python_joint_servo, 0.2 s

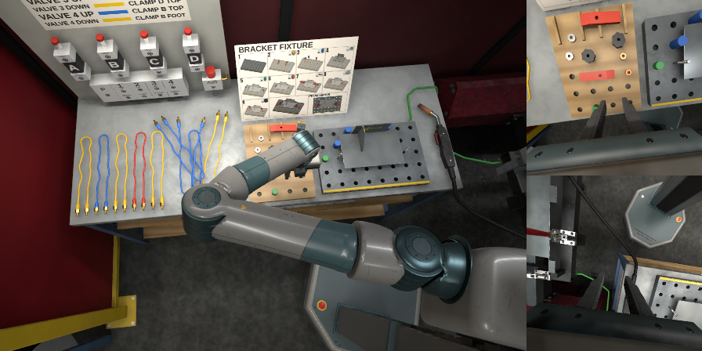R joints 82 43 -92 125 -99 87 -118, 486 -182 161, 0 0 -100, -34 94 0, 46. L joints 70 95 -98 132 -109 68 60, 323 496 91, 0 0 -100, 33 -94 0, 37. Torso joints 790. Base. Camera -40 532 1199, 29 6 -96, 24 -97 2
right.servo_j([1.440, 0.757, -1.613, 2.175, -1.730, 1.517, -2.066])
right.gripper.move(0.046)
left.servo_j([1.225, 1.660, -1.719, 2.300, -1.899, 1.186, 1.041])
left.gripper.move(0.037)
torso.move(0.790)
base.move(0.000, 0.000, 0.000)

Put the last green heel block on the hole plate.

right.servo_j([1.443, 0.756, -1.619, 2.173, -1.730, 1.513, -2.067])
left.servo_j([1.233, 1.786, -1.804, 2.278, -1.914, 1.103, 0.906])
